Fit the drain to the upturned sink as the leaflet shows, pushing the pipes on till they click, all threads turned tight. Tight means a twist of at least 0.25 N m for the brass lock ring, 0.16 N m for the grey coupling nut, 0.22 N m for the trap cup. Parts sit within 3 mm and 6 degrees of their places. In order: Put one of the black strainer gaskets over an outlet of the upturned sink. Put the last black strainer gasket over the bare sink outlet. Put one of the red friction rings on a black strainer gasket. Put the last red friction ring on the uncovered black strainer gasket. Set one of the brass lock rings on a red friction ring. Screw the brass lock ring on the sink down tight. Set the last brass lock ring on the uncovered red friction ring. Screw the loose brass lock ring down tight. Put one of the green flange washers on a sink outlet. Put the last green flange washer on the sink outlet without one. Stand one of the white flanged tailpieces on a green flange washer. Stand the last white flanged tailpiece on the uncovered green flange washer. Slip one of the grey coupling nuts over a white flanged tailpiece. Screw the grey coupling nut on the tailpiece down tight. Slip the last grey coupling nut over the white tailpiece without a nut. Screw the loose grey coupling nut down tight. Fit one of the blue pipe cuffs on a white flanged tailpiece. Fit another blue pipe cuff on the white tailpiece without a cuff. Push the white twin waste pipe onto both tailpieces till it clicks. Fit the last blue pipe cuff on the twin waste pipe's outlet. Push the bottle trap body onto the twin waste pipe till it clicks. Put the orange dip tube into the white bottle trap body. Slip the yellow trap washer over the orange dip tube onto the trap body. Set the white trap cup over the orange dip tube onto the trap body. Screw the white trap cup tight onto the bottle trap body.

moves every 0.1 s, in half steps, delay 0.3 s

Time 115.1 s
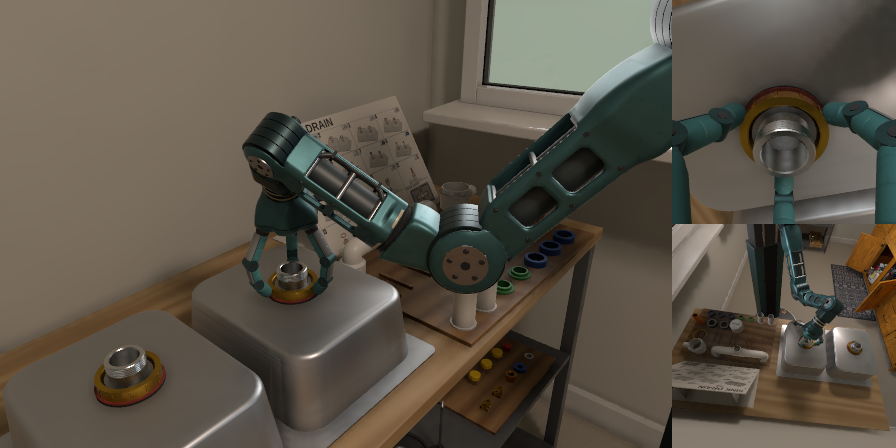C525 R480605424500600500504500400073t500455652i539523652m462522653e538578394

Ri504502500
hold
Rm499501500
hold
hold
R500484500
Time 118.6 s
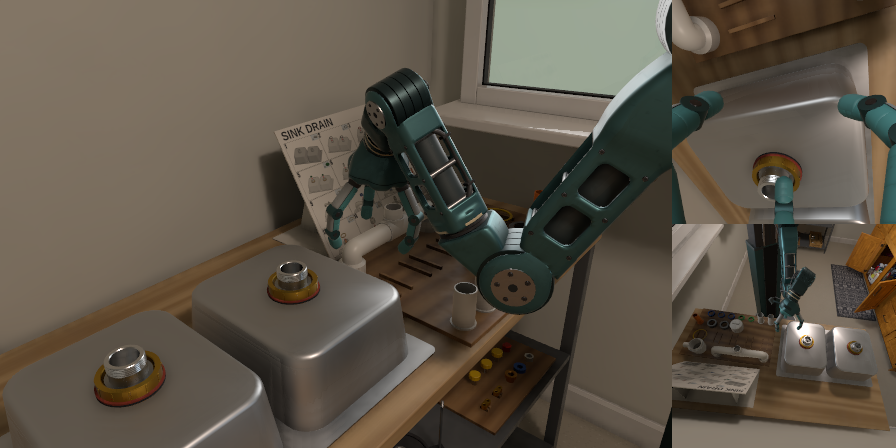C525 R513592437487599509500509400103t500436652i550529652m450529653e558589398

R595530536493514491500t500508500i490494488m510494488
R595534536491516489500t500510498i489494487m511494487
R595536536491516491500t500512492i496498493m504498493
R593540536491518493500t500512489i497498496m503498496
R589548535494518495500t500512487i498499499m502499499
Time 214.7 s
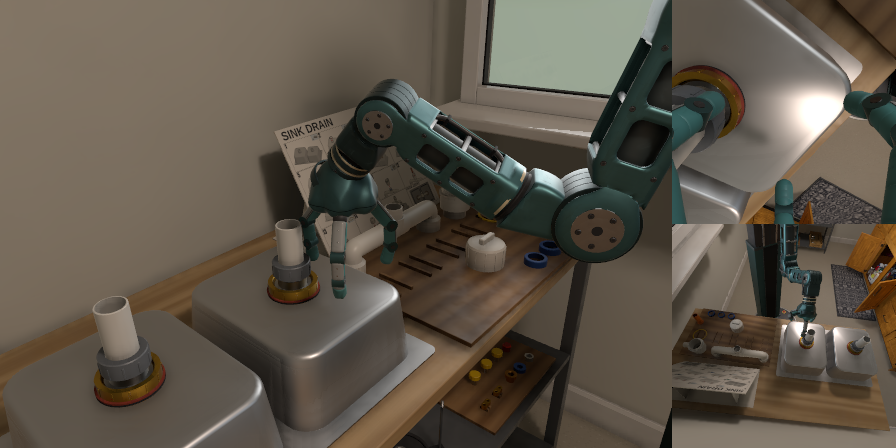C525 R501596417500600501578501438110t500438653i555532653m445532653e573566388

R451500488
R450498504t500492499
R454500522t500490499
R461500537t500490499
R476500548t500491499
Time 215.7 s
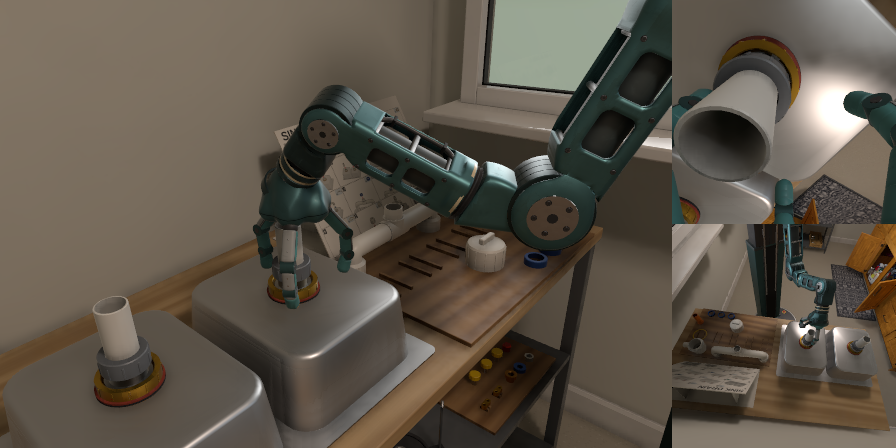C525 R485597416500600500579500439115t500431652i555532653m445532653e559561390

R546502500t500504501
R547502484t500505501
R540500469t500506501
R526500456t500507501
R508500447t500505500
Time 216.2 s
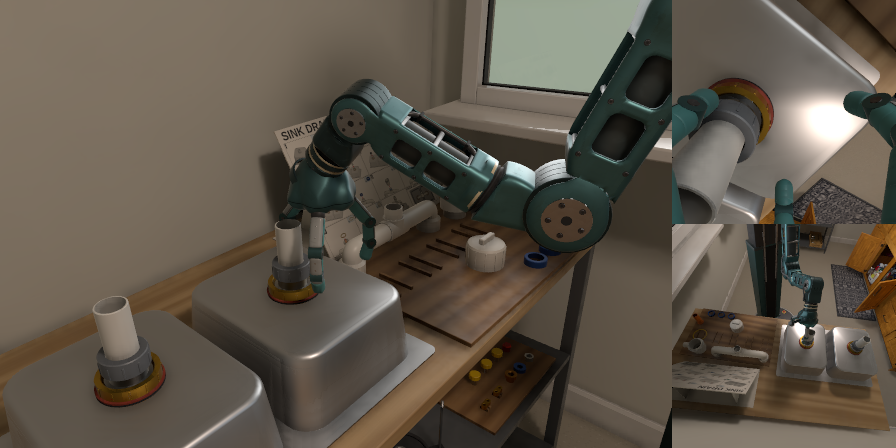C525 R495596423500600500579500439114t500431652i555532653m445532653e566564391

R489502445
R472502452t500499499
R461502465t500497500
R454500482t500496500
R450500496t500493500
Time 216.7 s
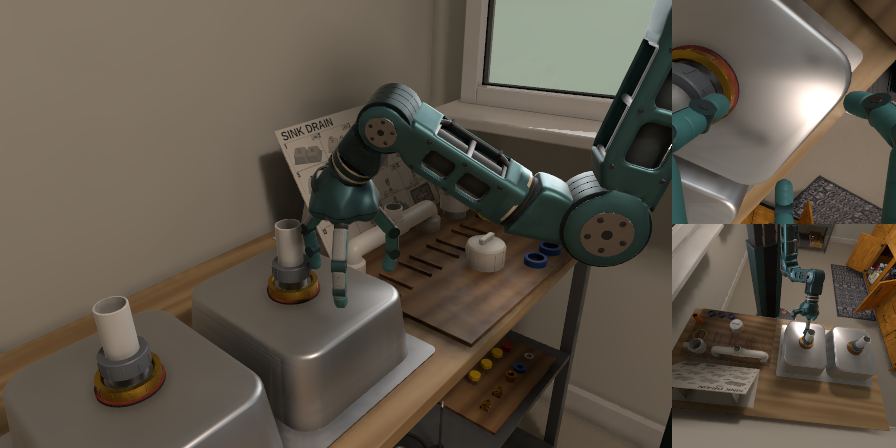C525 R501596412500600500578500438108t500441653i555532653m445532653e573566387

R451498514t500491499
R456498530t500489499
R466500545t500490499
R476500552t500492499
R480498552
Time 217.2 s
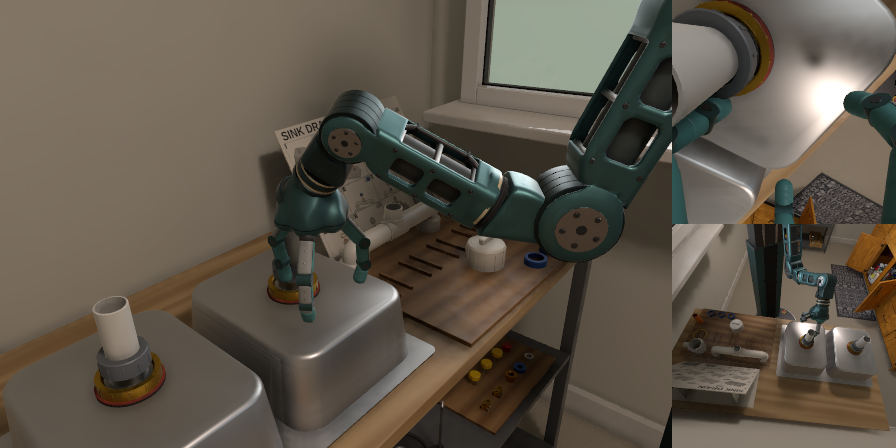C525 R489597407500600500580500439108t500441653i555532653m445532653e564563387

R482498548t500502500
R483500542t500504501
R487500533t500504501
R492500521
hold
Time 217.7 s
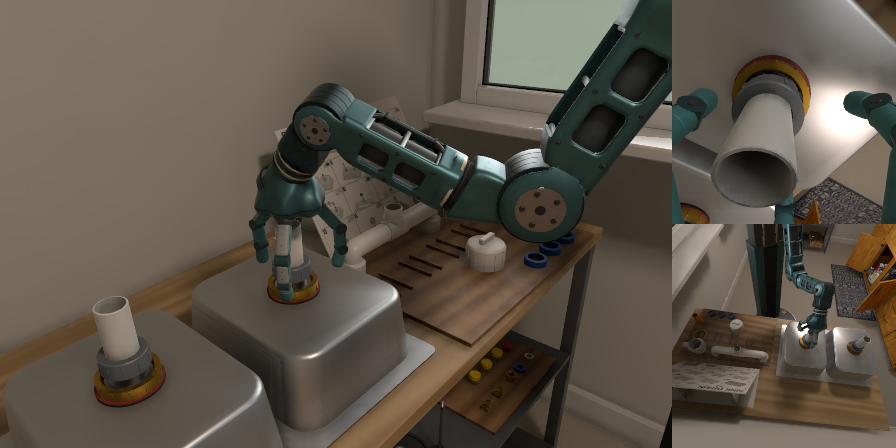C525 R482597420500600500579500439115t500431652i555532653m445532653e556560392

hold
hold
hold
hold
hold
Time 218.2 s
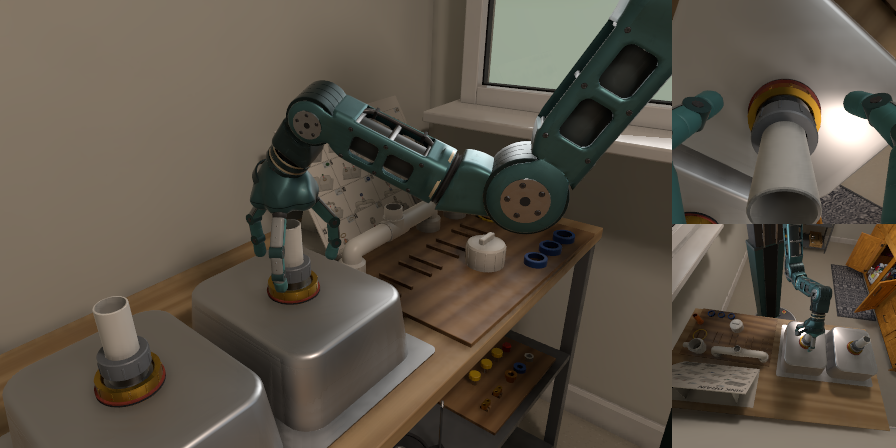C525 R480597425500600500579500439112t500435653i555532653m445532653e554558394

R502502498
hold
R500500500
hold
hold
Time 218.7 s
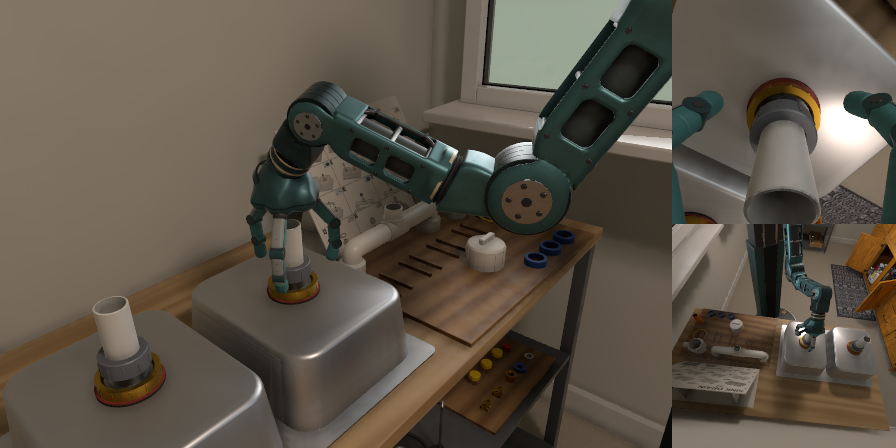C525 R480597424500600500579500439112t500435653i555532653m445532653e554559394

R514500499
R530498500
R542498497
R548500494
R550500494
R548500492
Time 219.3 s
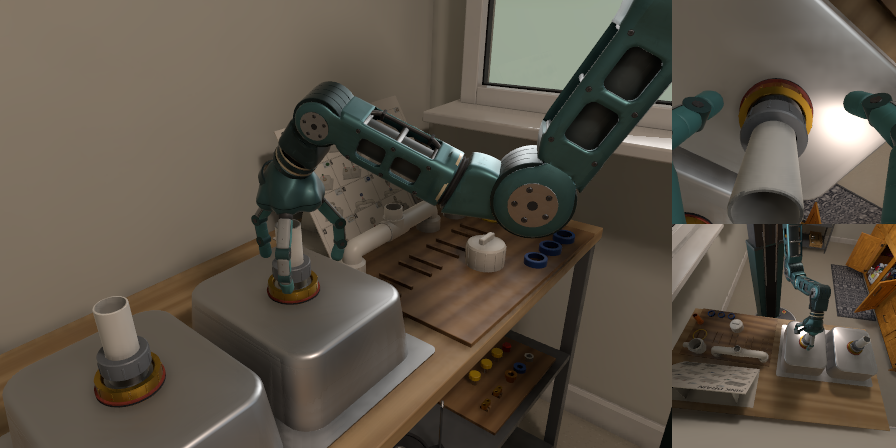C525 R483597424500600500579500439112t500435653i555532653m445532653e557560394

R545502484
R542502474t500503500
R531500461
R518500450t500505500
R498502448
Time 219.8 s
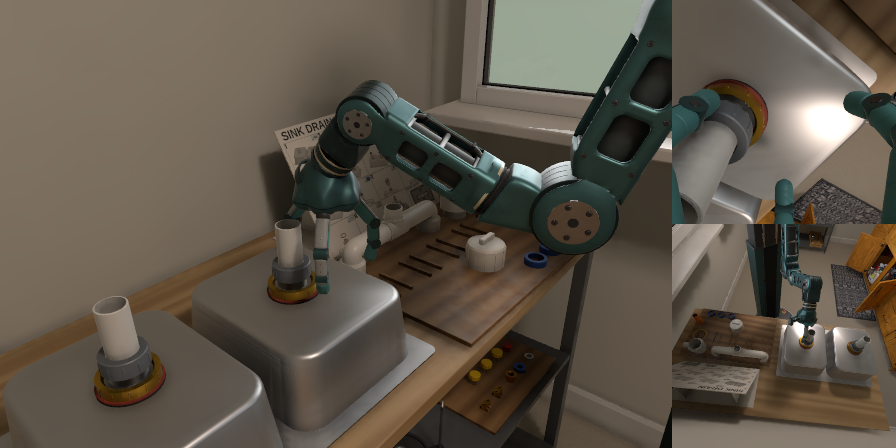C525 R496597422500600500579501439114t500432652i555532653m445532653e568564391

R480502450
R466502459
R457502469t500496500
R451500486
R446498500t500494500
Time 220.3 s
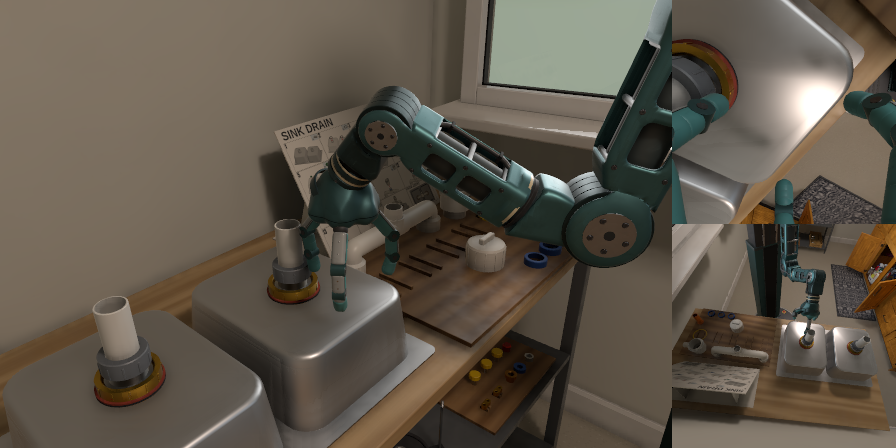C525 R500597411500600501579500438109t500440652i555532653m445532653e573566386

R449500518t500492500
R457500534t500491500
R468498545t500491499
R478498550
R482500550t500497499
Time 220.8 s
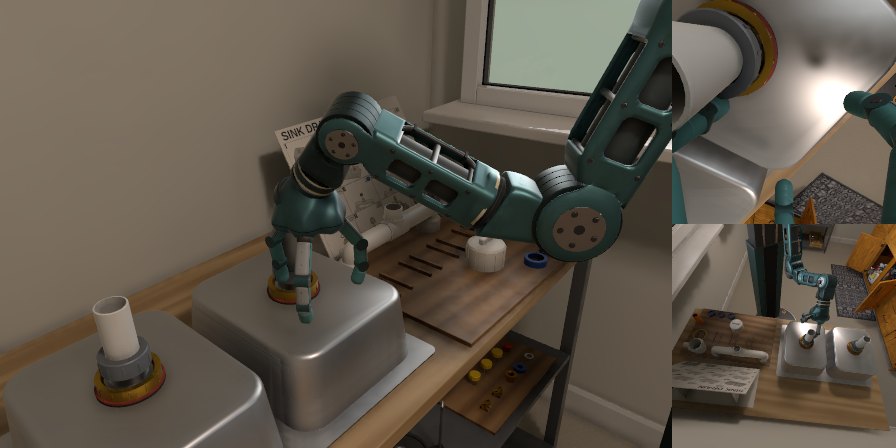C525 R488597407500600500579500439109t500440653i555532653m445532653e563563387

R482500546t500502500
R483500540t500504501
R487500533
R494500521t500502500
hold
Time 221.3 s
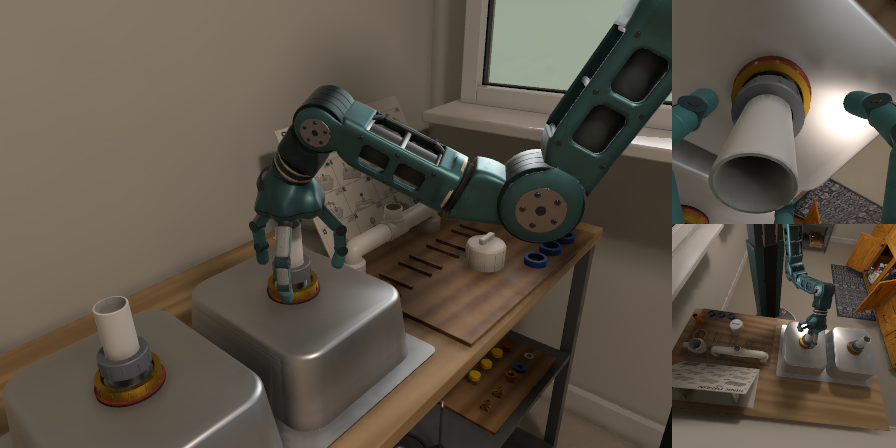C525 R482597420500600500579500439114t500432652i555532653m445532653e556560392

hold
hold
R500504498500496500500t500503500i498499500m502499500
R498506500500492500500t500508500i493496500m506496500
R500508500500488500500t500511500i490494500m510494500
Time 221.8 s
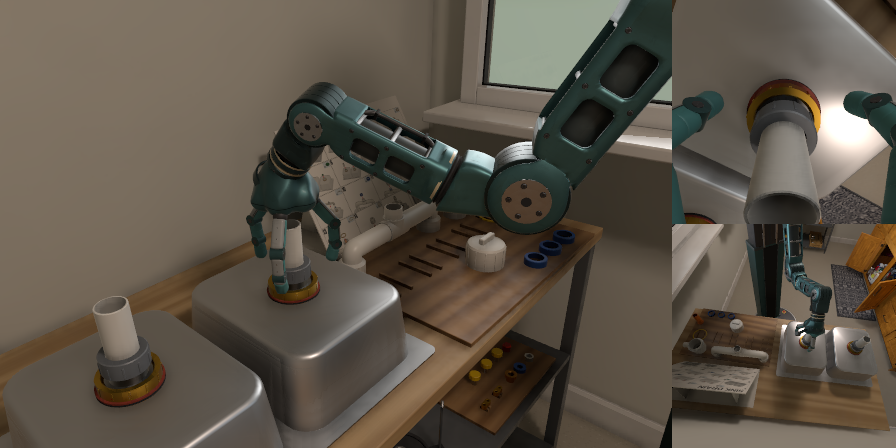C525 R480597425500600500579500439112t500436652i555532653m445532653e554559394

R500510500500488500500t500509500i490494500m510494500
R500510500500490500500t500506500i490494500m510494500
R500506500500490500500t500504500i490494496m510494496
Rt500505500i496498500m504498500
R500502500t500509498i496498497m504498497
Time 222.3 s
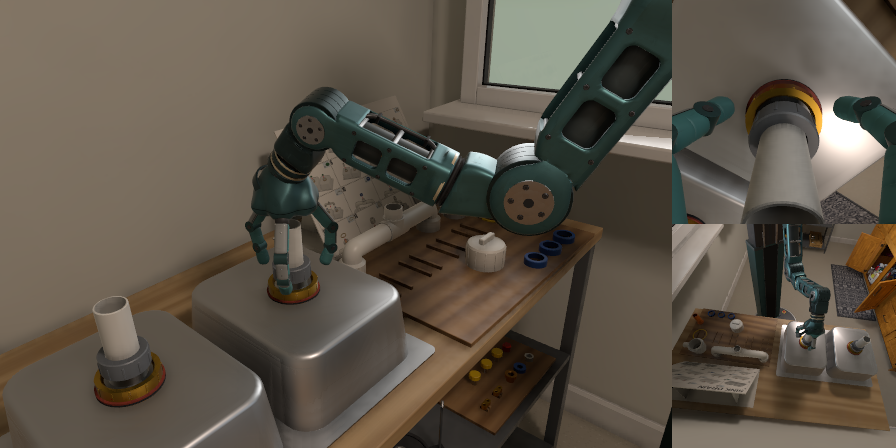C525 R480599424500600500584500445091t500446652i546527653m454527653e555559394

Rt500502500i496497499m505497499
Rt500504500i490494495m510494495
Rt500506494i497498494m503498494
Ri498499493m501499493
Rt500505494i504502501m501500494
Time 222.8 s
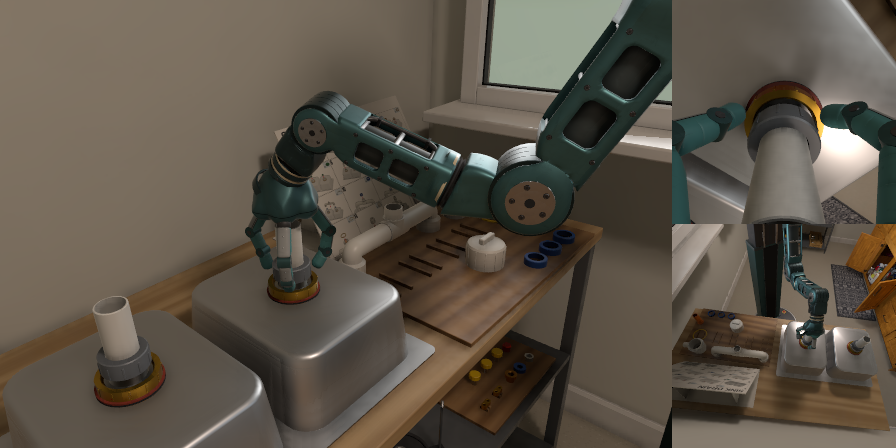C525 R480600424500600500586500449070t500455651i536521650m464521650e556559395

Rt500505493m503498494
Rm504498494
Rm499500500
Rt500502502i493496497m504498500
Rt500506503i487492495m509495498
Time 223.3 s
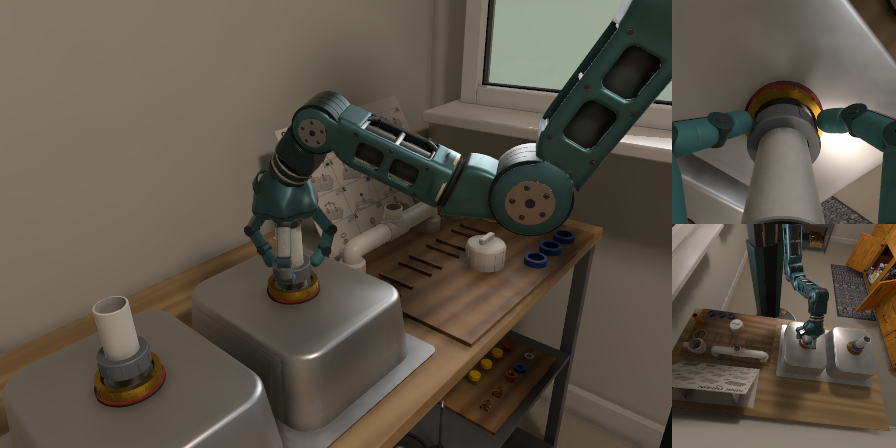C525 R480600424500600500586500449058t500463644i535520647m469518641e556559395

Rt500509500i484491493m514492494
Rt500509498i487493495
Rt500509497m512493495
hold
hold
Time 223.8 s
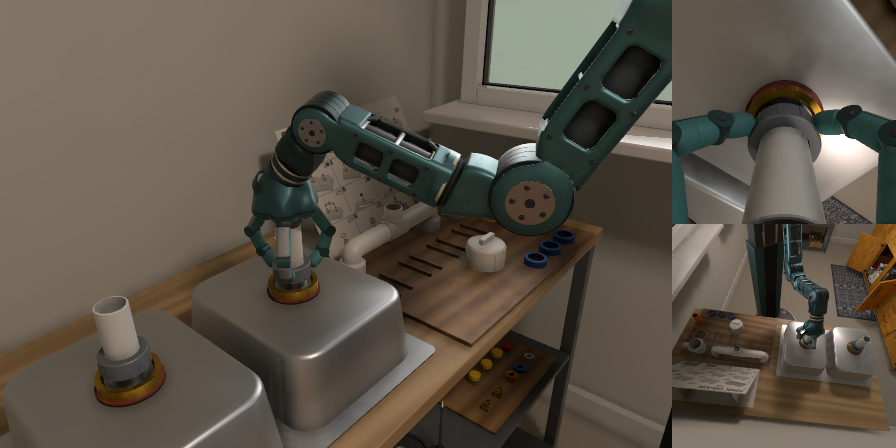C525 R480600424500600500586500449053t500465644i531518646m471517640e556559395

hold
R502500500500514500500
R502500500500526500500
R500500502498530500500
R500500502498532500500
R502498500500532500500
R502500500500532498500
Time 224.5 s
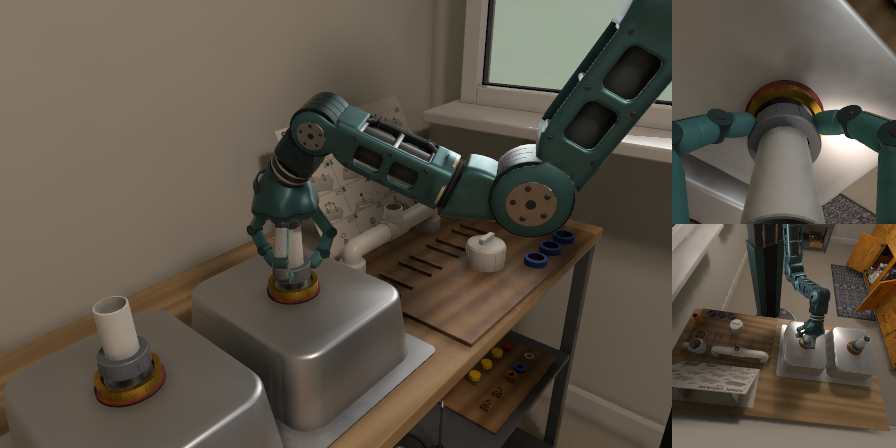C525 R480600424500600501581501441052t500465644i530518646m472516640e555559394

R502500502500532498500
R502500500500532500500
R500500500500490500500
hold
hold
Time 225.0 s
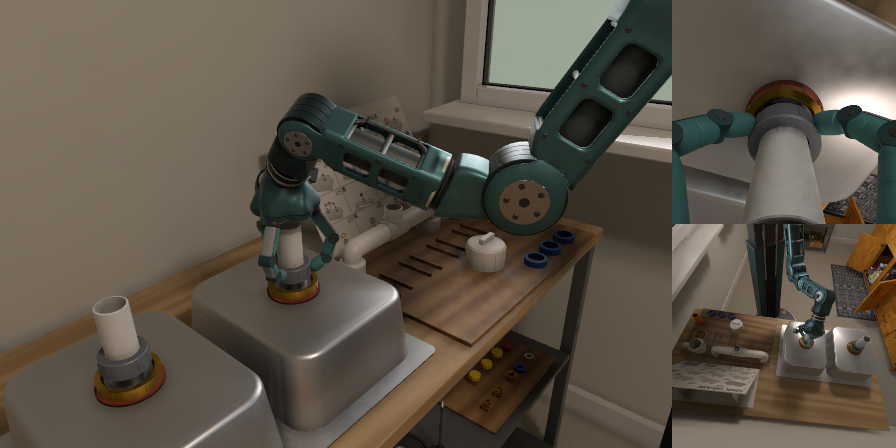C525 R480600424500600500560500420052t500465644i530518646m471517640e553558393

hold
hold
R500500502500508500500t500510496i489493496m511492495
R500500502500520500500m511492495
R500500500500524500500m511492495
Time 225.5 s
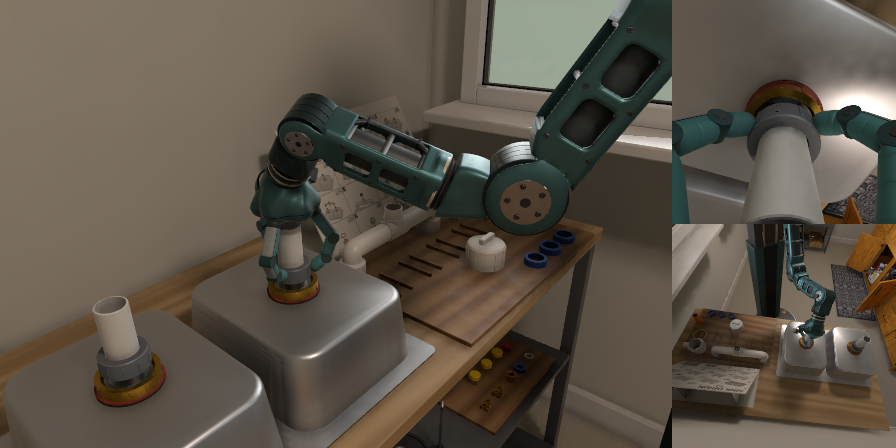C525 R480600424500600500563500423052t500465644i530517645m472516640e553558393

R500500500498524500500m511492495
R500498502498516500500m510492495
R500500502500508500500m511492495
Rt500510496m511492495
Rm511491495
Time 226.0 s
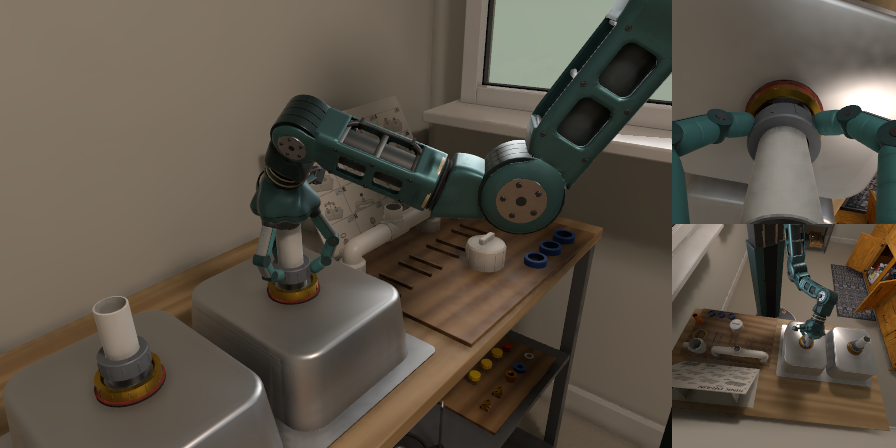C525 R480600424500600500551500414052t500465644i530518646m471516640e551557393

Rm511491495
R502498500m511491495
Rm511491495
Rm511491495
R502500500500512500500m511491495
R502500500500520500500m511491495
R502500500500516500500m511491495
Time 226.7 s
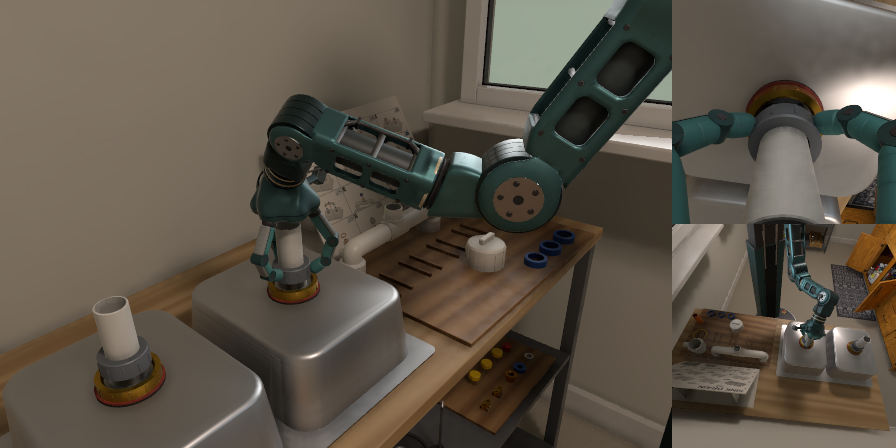C525 R480600424500600500548500412052t500466644i531518646m471517640e551557393

Rm511491495
Rm511491495
Rt500510496m511491495
Rm511491495
Rm511491495
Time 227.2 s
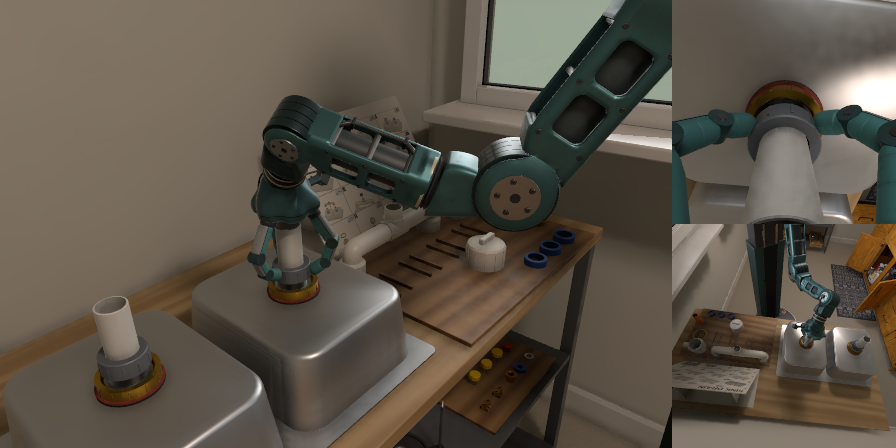C525 R480600424500600500540500409052t500466644i531518646m471517640e550556393

Rt500508497i491495497m508493496
Rt500503499i497498499m503498499
Rt500500501i500500501m500500501
Rt500499502i501500503m499500503
Rt500499503i501501504m499501504
R500500500t500498504i502501504m499501504
Rt500497504m498501504
Ri499500500
Rt500498501i500500498m497502503
Rt500498500i501501499
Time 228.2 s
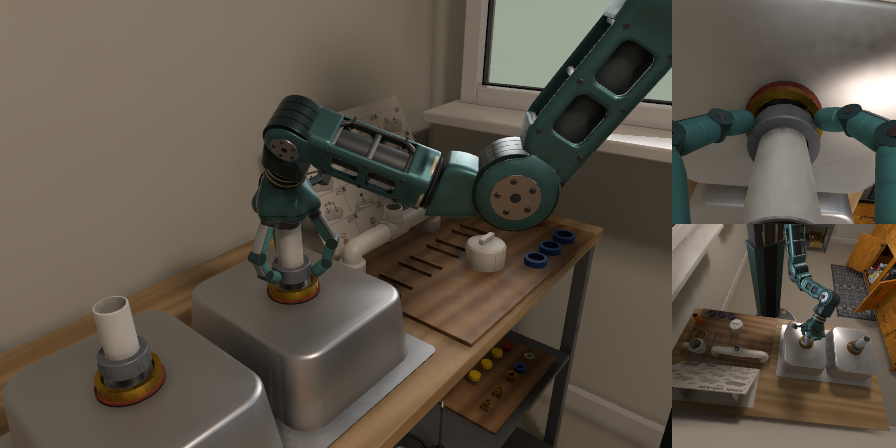C525 R480600424500600500539500408059t500463648i534519650m468518645e550556393

Rt500498499
Ri502501500m499501501
Ri502501500
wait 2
R500482500
R500466500
R500456498
R500454498
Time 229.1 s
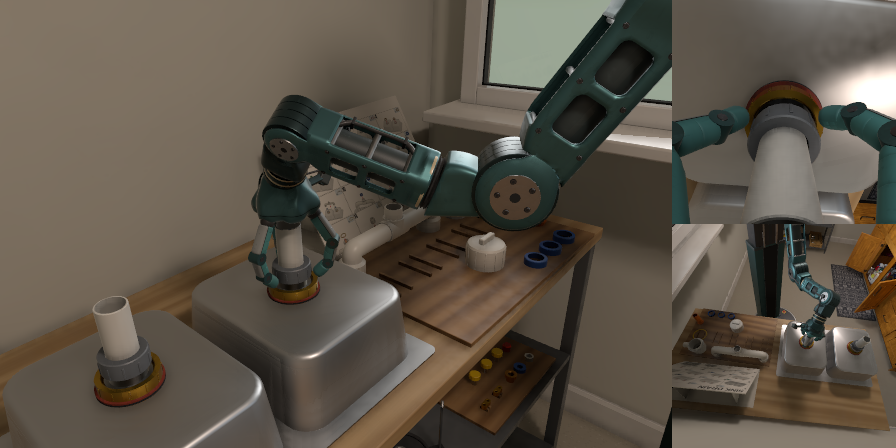C525 R480600424500600500539500408067t500459649i536521650m464521649e550556393

R500448500
R502442502t500502497i498499496m502499496
R513432507500502500500t500504493i496498493m504498493
R529426516500504500500t500504494i496498493m504498493
R559448529498508500500t500503497i499500500m501499500
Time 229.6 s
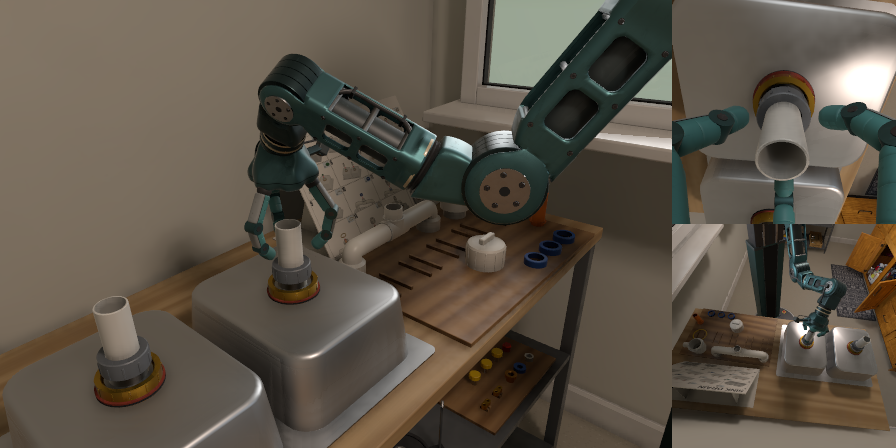C525 R480586424500600500539501408066t500459649i536521649m464521649e547555393

R584480543498512498500t500505499i495497500m505497500
R594502548500514498500t500501499i499499498m501499498
R594512548500514498500t500501502i496498498m504498498
R592520547500512498500t500504500i492495495m508495495
R590524545500512500500t500499499i502501500m498501500
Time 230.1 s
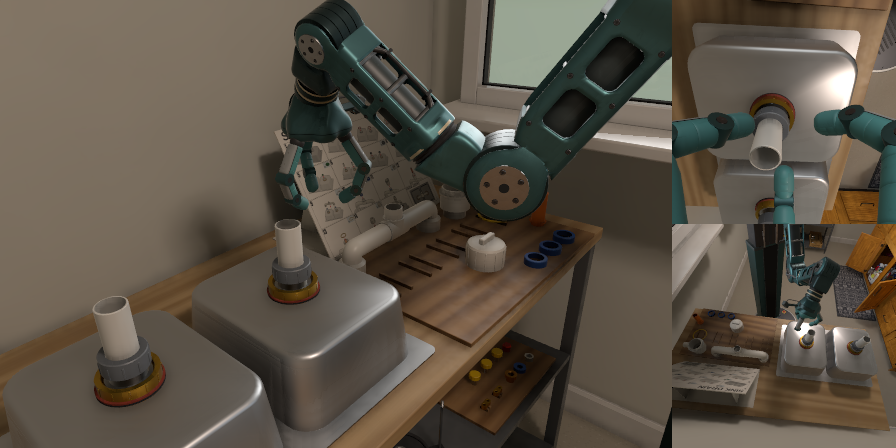C525 R495574432499600500533500405053t500466643i530517644m470517644e549555397

R590526545502514500500t500502498i499499499m501499499
R590528547502514498500t500497499i506503501m495503501
R590530547500512498500t500498499
R588532545500512500500
R588534545500514500500t500500499m498501500
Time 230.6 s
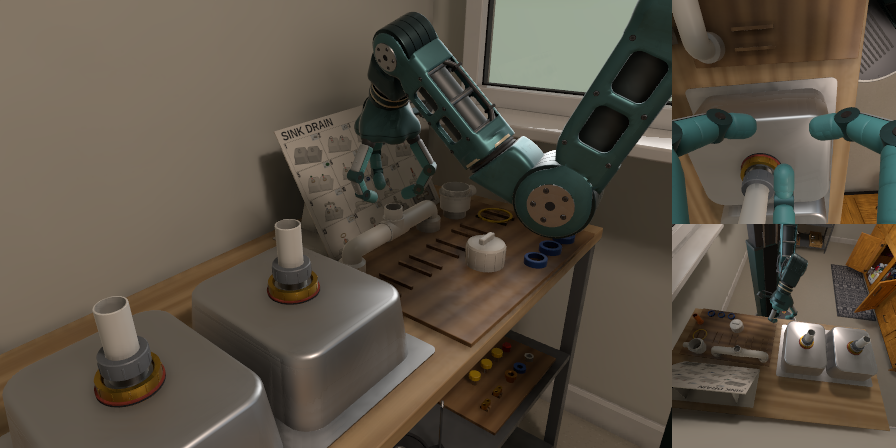C525 R520580444499600500520500402048t500467642i527516641m473516641e566562398

R588536545502514498500
R588538545502512498500t500499500
R588540543500512500500t500499501
R586542543500512500500
R586542543502512498500
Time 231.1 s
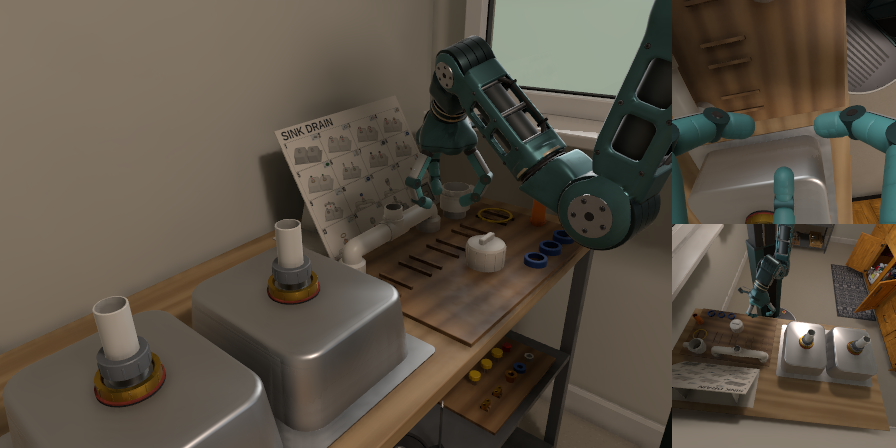C525 R545589457500600500508500400054t500465640i531518641m469518641e580566396

R584544543502512498500
R584546543502514500500
R584550541502514500500
R580552540502512498500
R578556540502510498500
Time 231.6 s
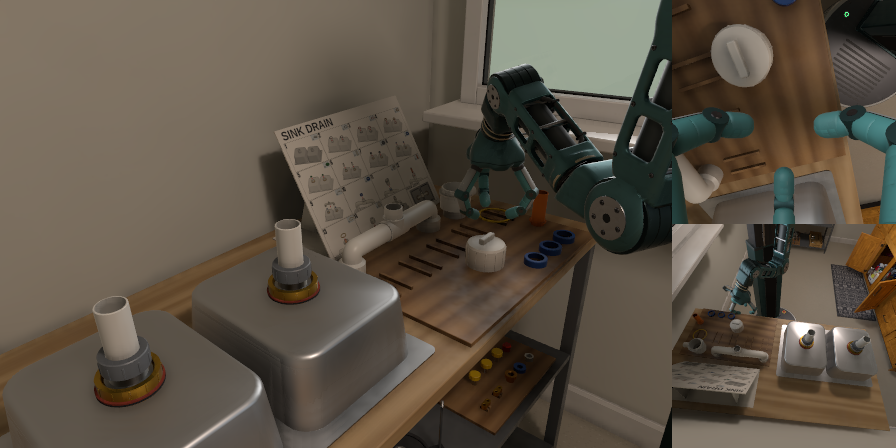C525 R569601469500600499496499400055t500464641i531518641m469518641e587567394

R576560540502510500500
R567564535500510500500
R554566528500508498500
R532556517502504498500
R513542507
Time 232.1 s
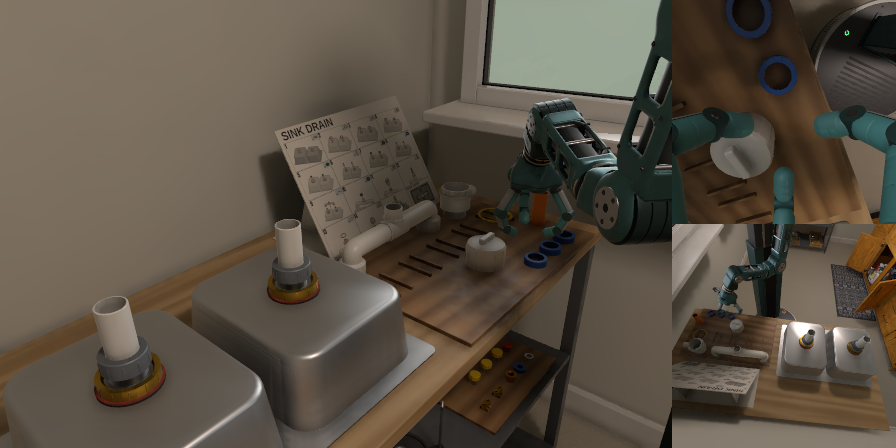C525 R591617480499600500485499401055t500464641i531518641m469518641e591567397

R502520502
hold
R500500500
hold
R500504500
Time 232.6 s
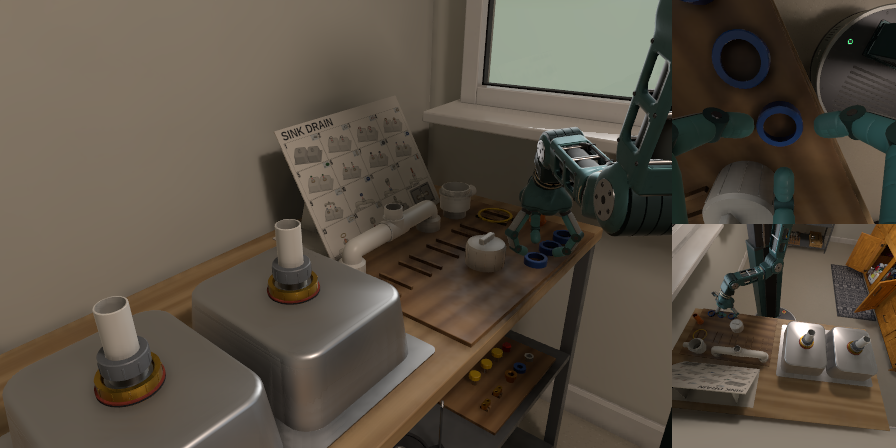C525 R597628483500600500482500402055t500464641i531518641m469518641e592566400

R500518500
R500534500
R500536502
R500528502
R500516500
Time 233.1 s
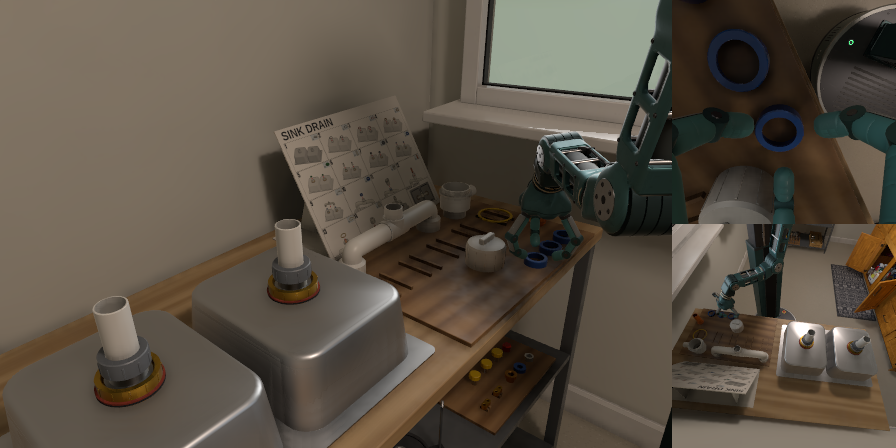C525 R597631483500600500482500402055t500464641i531518641m469518641e592566400

hold
hold
Rt500502497i498499496m502499496
Rt500505496i496498496m504497496
Rt500505496i496497496
Ri496498498m504498498
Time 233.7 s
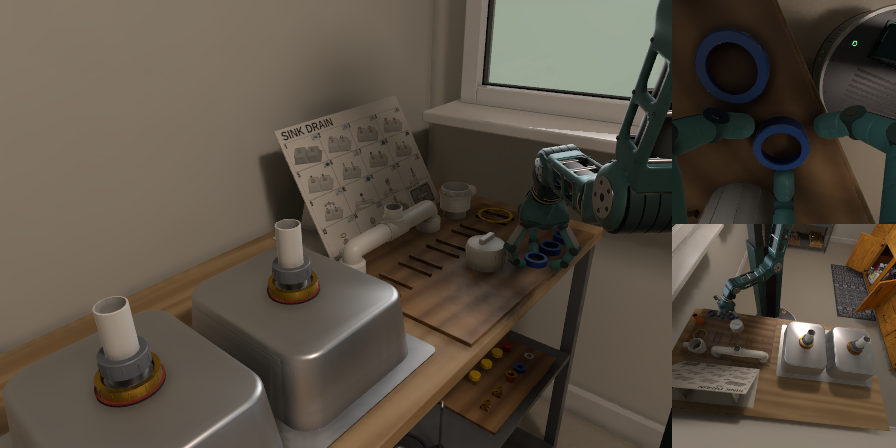C525 R597636484500600500483501402055t500465641i531518641m469518641e592566402

Ri497498499m503498499
Rt500501500i496497500m505497500
Rt500502500i500500501m501500500
Rt500498501i499500500
Rt500503498i492495495m508496495
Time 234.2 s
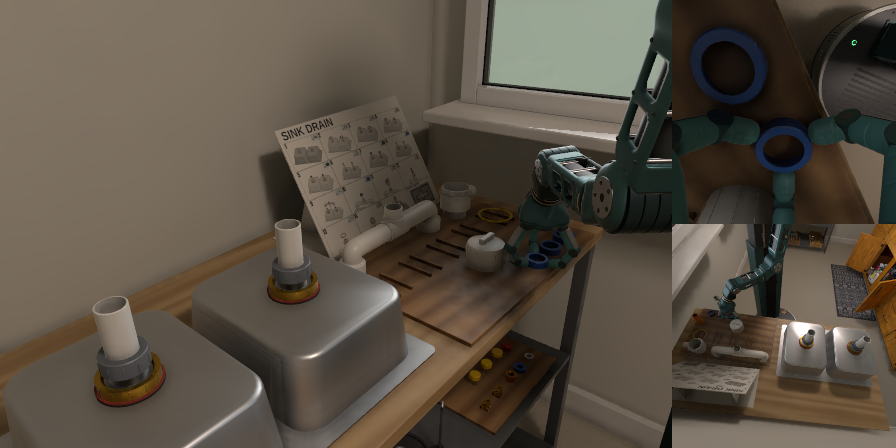C525 R597636484500600500482500402044t500470636i526515636m474515636e592566401

Rt500509495i485491490m515491490
Rt500514493i481489487m519489487
Ri483490489m518490489
Rt500512494
Ri483490490
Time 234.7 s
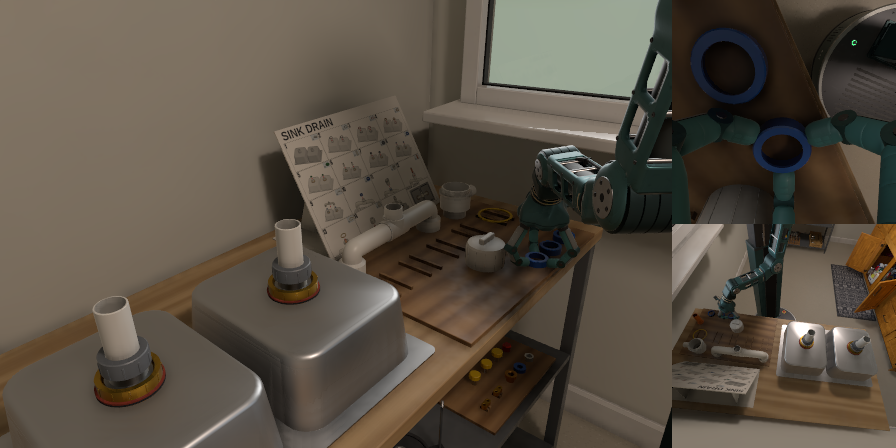C525 R597636484500600500482500402040t500470636i523513635m476514635e592566401

hold
R500496500
R500478500
R498458498
R483436489500498500500
R466422477500492500500
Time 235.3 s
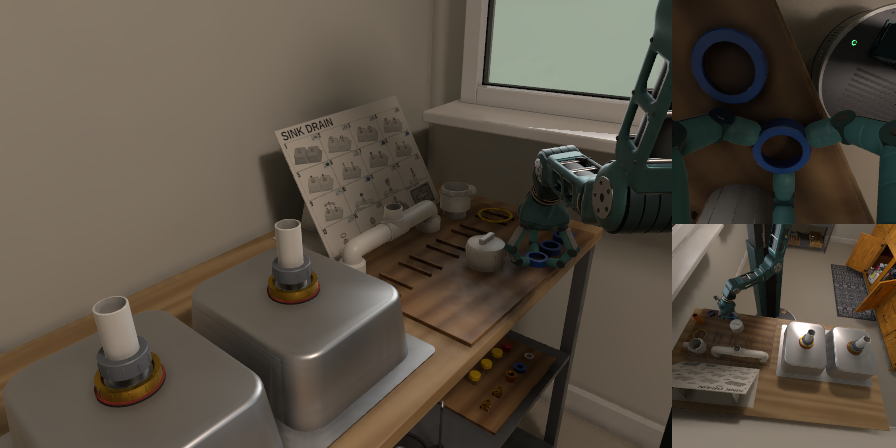C525 R597636484500600500482500402039t500471636i523513635m476514635e592566401

R449424464500488500500
R436432457498484500500
R428440452498482500500
R423448448498482500500
R421452446498480502500
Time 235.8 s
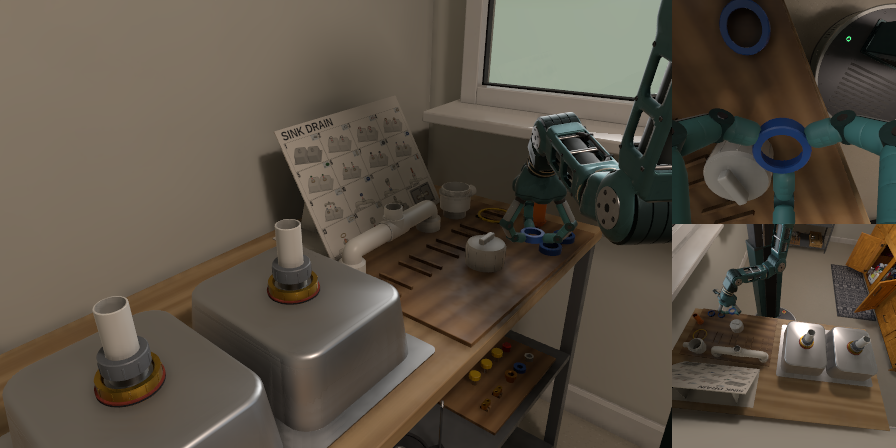C525 R590619479500600501487501401039t500471636i523513635m476514635e591567395

R419456446498480502500
R419458446498480500500
R417460445498480500500
R417464445498480502500
R417466445498480502500
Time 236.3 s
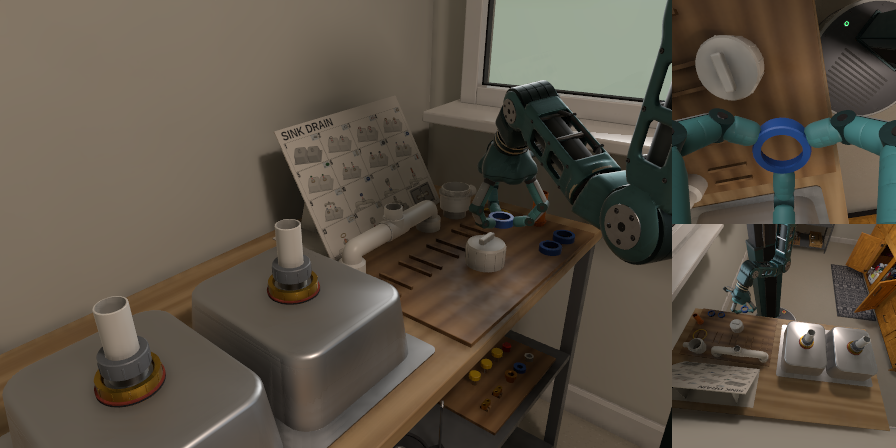C525 R569604465500600501505501400039t500471636i523513635m476514635e590568388

R415466445500480500500
R413466445500478500500
R413468445498478500500
R415470445498480502500
R415472445498480502500
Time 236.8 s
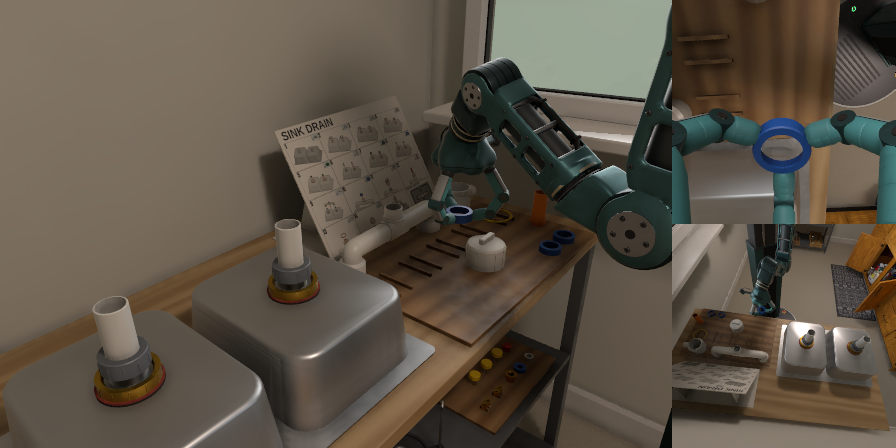C525 R547594450501600501524501403039t500471636i523513635m476514635e587568387

R415472443498480500500
R415472443498478500500
R415474443498478502500
R415476443498480502500
R415476443500480500500
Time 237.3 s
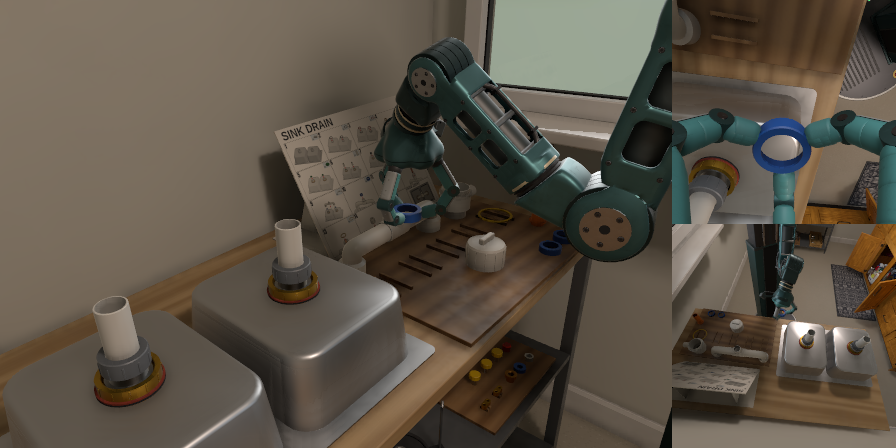C525 R523585434501600501543500410039t500471636i523513635m476514635e577566391

R413476443500478500500
R413476443498478500500
R415478443498480502500
R415480443500480502500
R413482443500478502500
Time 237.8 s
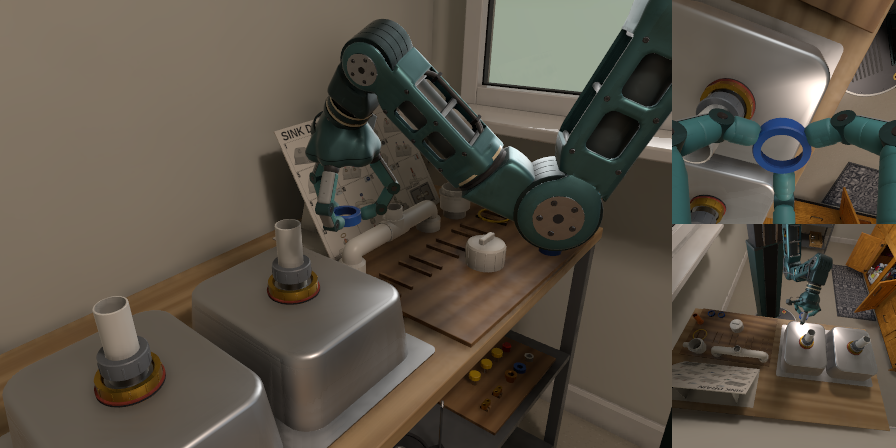C525 R499578418501600501561500421039t500471636i523513635m476514635e560561390

R413484441498478500500
R413484441498478500500
R413486443500478502500
R413490443500480502500
R413492441500480502500
